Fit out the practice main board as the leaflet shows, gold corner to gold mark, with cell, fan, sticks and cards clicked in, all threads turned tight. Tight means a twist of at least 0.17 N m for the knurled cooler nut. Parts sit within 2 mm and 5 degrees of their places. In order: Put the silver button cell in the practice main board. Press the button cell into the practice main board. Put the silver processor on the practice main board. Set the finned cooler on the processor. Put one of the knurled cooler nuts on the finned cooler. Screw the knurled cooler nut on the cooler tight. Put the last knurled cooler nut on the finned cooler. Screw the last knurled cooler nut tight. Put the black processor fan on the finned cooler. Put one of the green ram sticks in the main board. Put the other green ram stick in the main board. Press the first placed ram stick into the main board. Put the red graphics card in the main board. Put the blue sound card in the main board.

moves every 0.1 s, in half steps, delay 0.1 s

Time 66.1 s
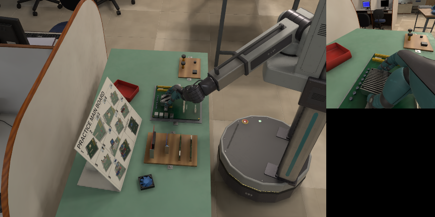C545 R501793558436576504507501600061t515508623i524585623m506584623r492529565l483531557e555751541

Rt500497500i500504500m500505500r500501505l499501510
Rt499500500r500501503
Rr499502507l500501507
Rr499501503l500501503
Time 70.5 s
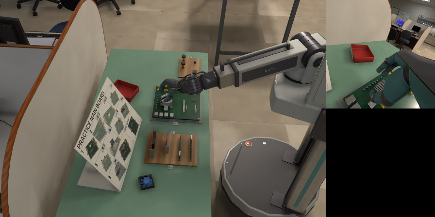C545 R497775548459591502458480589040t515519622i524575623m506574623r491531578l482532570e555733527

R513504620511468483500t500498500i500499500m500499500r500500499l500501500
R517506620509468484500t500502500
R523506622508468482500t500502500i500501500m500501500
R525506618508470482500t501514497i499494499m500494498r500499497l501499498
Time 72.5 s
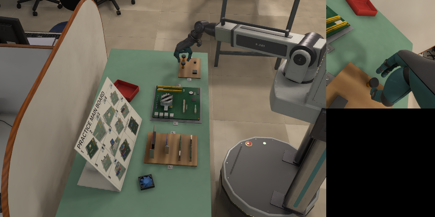C545 R525787635509600499401509507035t515522622i523573624m506573623r492531578l482532571e568731622

R499526503
R498524501
R498516501
hold
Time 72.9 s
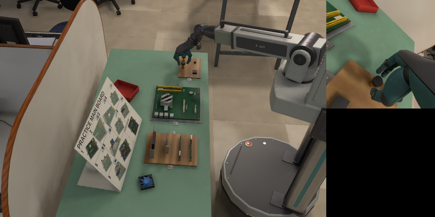C545 R525792635509600499401509508035t515522622i523573624m506573623r492531578l482532571e568735622

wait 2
Rt500504500i500492499m500497500
Rt500505500i500490499m500495500
hold
Rt500504500i500495500m500495500
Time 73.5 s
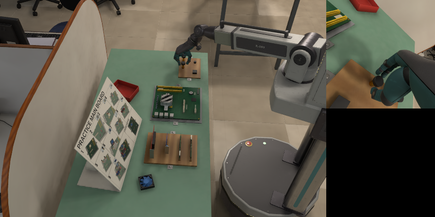C545 R525793635509600499401509508029t515525622i523567623m506570623r492531578l482532571e567736622

Rt500504500i500497500m500495500
Rt500504500i500498500
Rt500499500i500501500m500495500
Rm500495500
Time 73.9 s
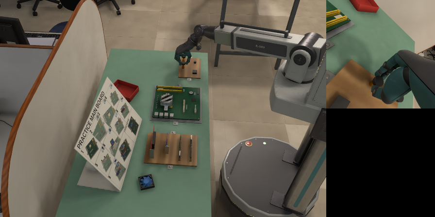C545 R525793635509600499401509508020t515528622i524563623m506564623r492531578l482532571e567736622

Rm500498500
Rt501511498i500494499m500498499r500499498l500500499
Rt501517495i499491498m500496498r500499496l501499496
Rt501513497i499494499m500497498l502499496
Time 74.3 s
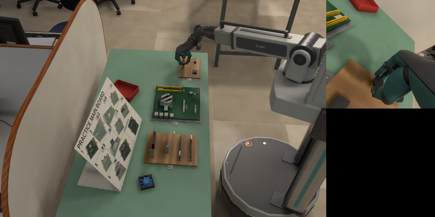C545 R525793635509600499401509508020t515527622i524563623m506562623r492531578l482532570e567736622

Rt501513496i499493498m500494497r500499496l502499496
Rt501514495i499492498m500493496r500499496l502500496
R498492501t501515495i499491498m500492497r500499496l501499496
R498480501r500499496l501499496
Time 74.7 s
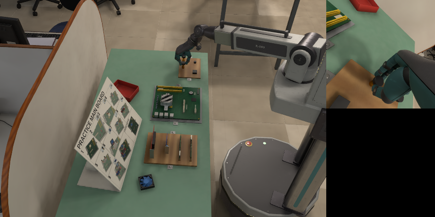C545 R525793635509600499401509508017t515530622i524562623m506563622r492530574l483531565e568736622

R497468490498490501500t502515495r500499496l501499496
R491462471498474501500i498492498r500499496
R484460449496454502500r500499496l500500498
R478460430496438505500t503516495i498492498r500499496l500501498
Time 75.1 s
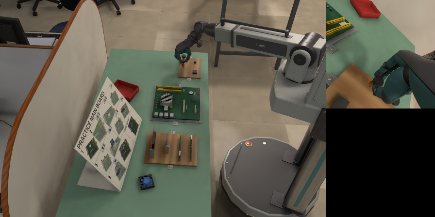C545 R524786632509600500400509500017t515530622i524561623m506563623r492529570l484530560e567731621

R474460418494428506500t503519493i498490497m499491496r500500496
R472464410495424503500t503521492i498489497m499490495l500501499
R471468409495424503500t503522492i498488497r500500497
R471470409495426503500m500490496r500500497
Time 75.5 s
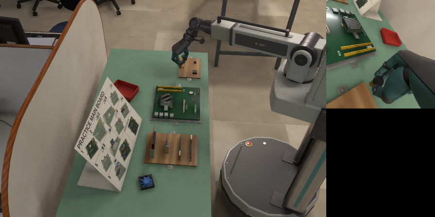C545 R519778616506600501412506452016t515530622i524561623m506562622r492528566l483531557e559725618

R471472409495426503500
R470476407495426503500
R471480404496426502500
R472484406497426504500
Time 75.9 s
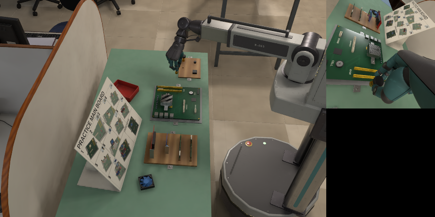C545 R513772595503600502451503413016t515530622i524561623m506562622r492528565l483531557e544721609

R470486407497424504500
R470490407498424501500
R470496407500424500500
R472500406499424503500
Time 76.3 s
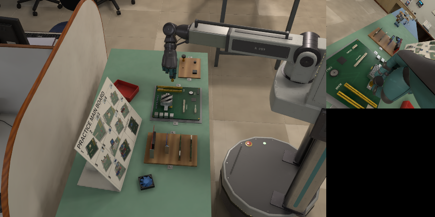C545 R508769575500600503504503400016t515530622i524561623m506562622r492528565l483531557e527718594

R473508408499424503500
R473520412501424502500
R476534422503426501500
R480550433503430501500
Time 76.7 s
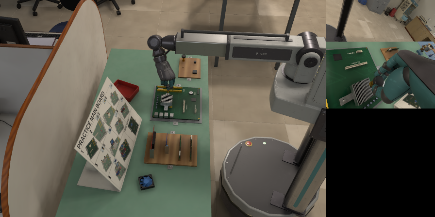C545 R502771555497600503557504418016t515530622i524561623m506562622r492528565l483531557e510720572

R486556453502448499500
R494554476502472499500
R498538492500490500500
R500516500
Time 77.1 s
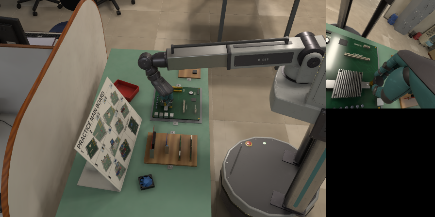C545 R499783544496600504584506446016t515530622i524561623m506562622r492528565l483531557e501729554

Rt503519493i498491497m500492496l501500500
R499498503t502515495i498492498m500493497
hold
R501500502501498502500
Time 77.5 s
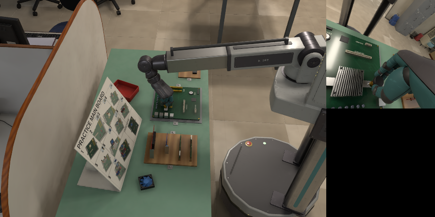C545 R499785544496600503584505446016t515530622i524561623m506562622r492528564l483531557e500731554

R504504503
R505506504503498501500
R502508504502498499500
R501508502
